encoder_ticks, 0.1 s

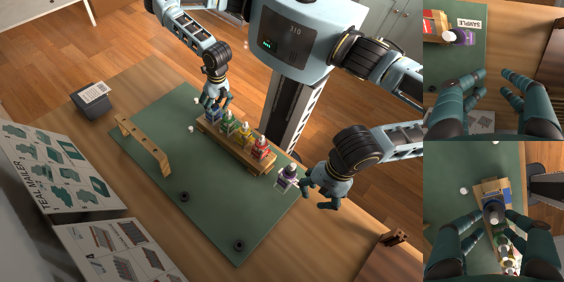R joints 99 38 -104 129 -90 79 103, 329 -83 944, 0 0 -100, -97 22 0, 35, tips 19 -26 131, 19 26 131, -19 26 131, -19 -26 131. L joints 124 80 -117 114 -82 94 128, 410 363 1026, 0 0 -100, -9 100 0, 24, tips 18 20 131, 19 -20 131, -19 -20 131, -19 20 131. Torso joints 705. Base. Camera 793 360 1659, -40 -40 -83, -71 70 1
3175,2479,865,3520,1027,2947,3225,35,19,-26,131,19,26,131,-19,26,131,-19,-26,131,3459,2958,718,3342,1113,3116,3500,24,18,20,131,19,-20,131,-19,-20,131,-19,20,131,705,0,0,2048

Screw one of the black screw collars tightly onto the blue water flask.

3174,2478,865,3521,1026,2946,3220,27,19,-20,131,19,22,131,-19,21,131,-19,-21,131,3459,2958,718,3342,1113,3116,3500,24,18,20,131,19,-20,131,-19,-20,131,-19,20,131,705,0,0,2048
